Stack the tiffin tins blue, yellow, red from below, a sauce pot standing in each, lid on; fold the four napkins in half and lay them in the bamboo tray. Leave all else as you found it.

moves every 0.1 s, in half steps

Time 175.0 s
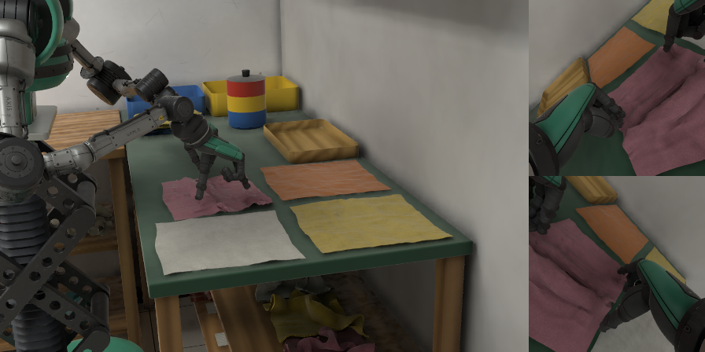C519 R480629599499600503587499549070t513488623i518603625m505544576r490540568l479539562e396595531 L464630644501600497401500483000t513460623i522452625m503450626r488449622l473447609e396591715

Rt501505501i498497500l500500497 Lt501500500i499498500m501500499r500499500
Rt501511501i499492500 Lt501504501i500492502m500494500r499494500l499494500
Rt500512501i499490500l500500499 Lt501510501i501485502m500488500r500489500l500492500
Rt501513500m500499499 Lt501512501i502483501m500485500r500485500l500486500
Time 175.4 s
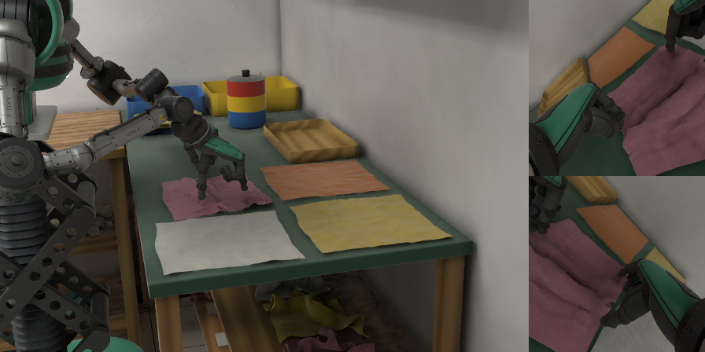C519 R480629599499600503587499549056t514498624i516593626m506544575r491540566l479539559e396595531 L464630644501600497401500483003t514465623i522447626m504445625r487444622l472442609e396591715

Rt501513500i499491499 Li500485500m500488500
Rt501513500i500489500 Lt501505501i499491499l500492500
Rt500513500i499488500 Ll500496500
Rt500512500i500488500 Lr500499500
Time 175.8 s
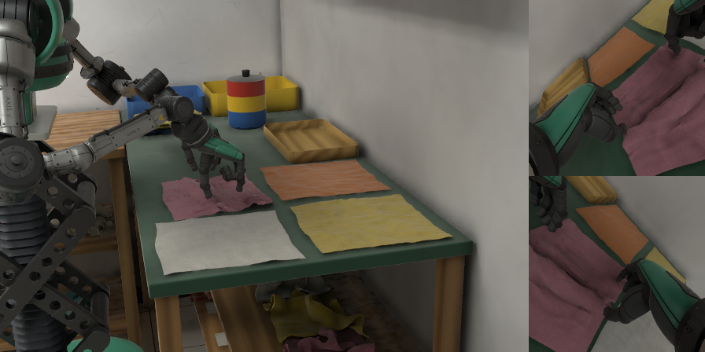C519 R480629599499600503587499549034t515513624i515581626m506543574r491540566l479539560e396595531 L464630644501600497401500483026t514474625i521433626m504433625r487433622l472431609e396591715

Rt500510500i500488500
Rt500509500i500493500
Rt500507500i500495500
Rt500502500i500496500
